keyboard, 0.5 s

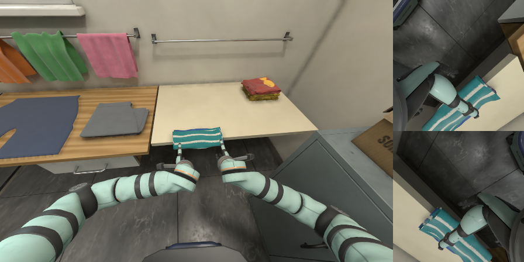R 113 504 337, -12 11 99, 1 99 -11, 81, tips 12 -11 103, 18 88 105, 4 89 105. L -64 504 315, -13 11 99, -1 -99 11, 81, tips 13 10 103, 18 -90 104, 3 -90 105. Base. Head -3 34. Camera 1265, 1 75 66, 100 -1 0

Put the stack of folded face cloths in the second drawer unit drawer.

R> a5 f9 w42 i1 L> a5 f9 w43 i1 x1
